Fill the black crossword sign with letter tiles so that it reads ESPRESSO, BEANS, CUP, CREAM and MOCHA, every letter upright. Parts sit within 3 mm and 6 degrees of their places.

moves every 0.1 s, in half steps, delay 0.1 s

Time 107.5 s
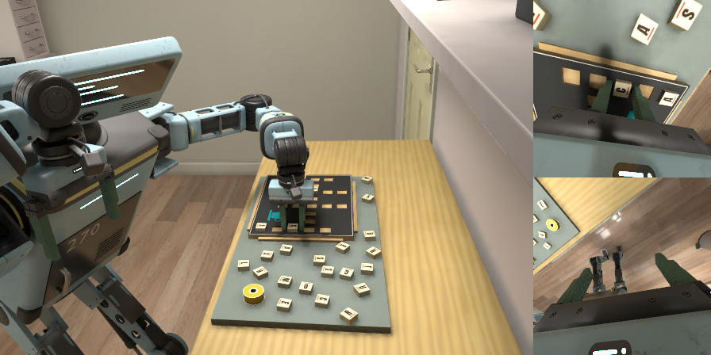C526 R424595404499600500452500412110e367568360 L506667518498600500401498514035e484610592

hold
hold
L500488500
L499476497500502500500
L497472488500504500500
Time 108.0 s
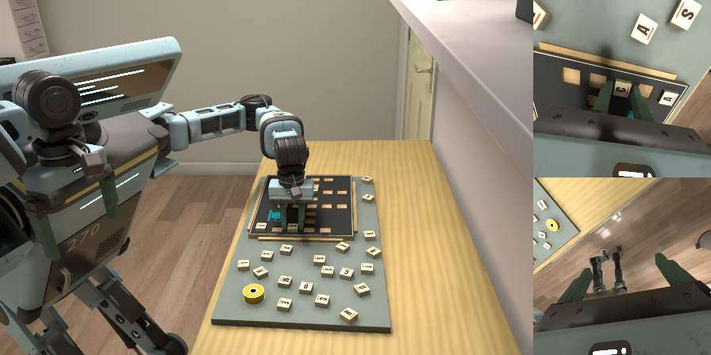C526 R424595404499600500452500412110e367568360 L506666518498600500401498514033e484610592

L494476473500508500503
L488482447501514498500
L482488425501520498500
L483498423501520498500
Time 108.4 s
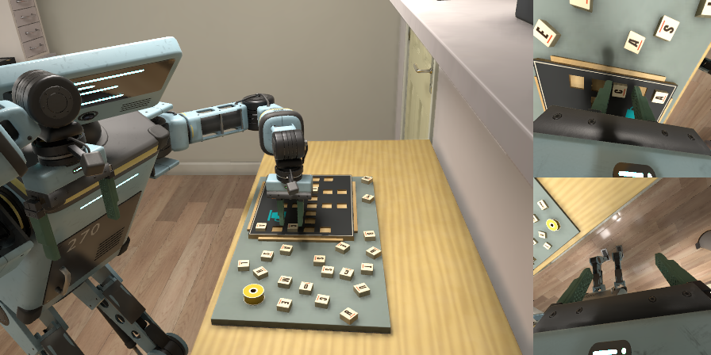C526 R423595404499600500452500412110e367568360 L504661512499600500402499520036e487609587

L486510435500518500500e526500444
L488516456498512499500
L493514475498506499500
L496512490
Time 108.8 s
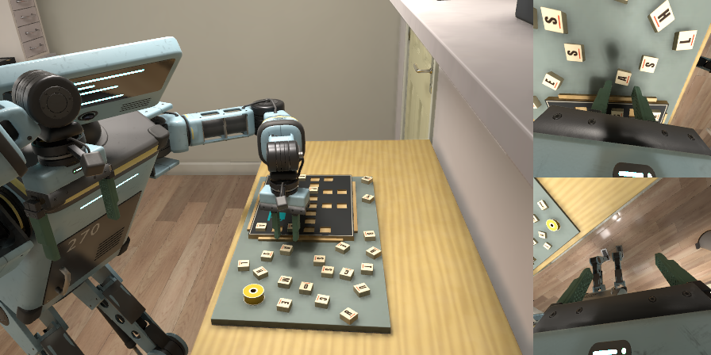C526 R424595404499600500453500412110e367568360 L501662497500600500406500533036e493610573

L500508496500502500500
hold
hold
L499502502
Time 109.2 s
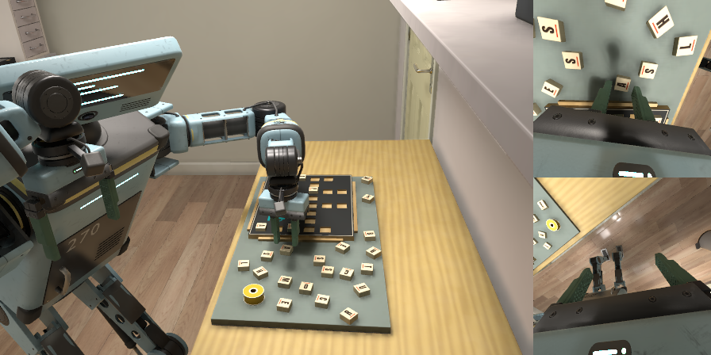C526 R424595404499600500452500412110e367568360 L501664496500600500406500534036e494610573

hold
L500500500
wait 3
L500510500
L500520500
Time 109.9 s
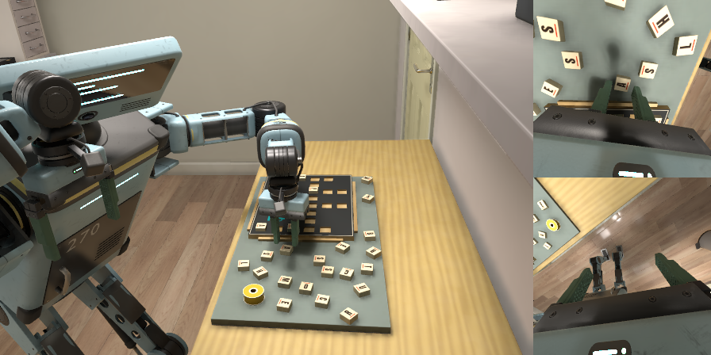C526 R424595404499600500452500412110e367568360 L501664496500600500406500534036e494611573

L500522500
L500516500
L500510500
hold
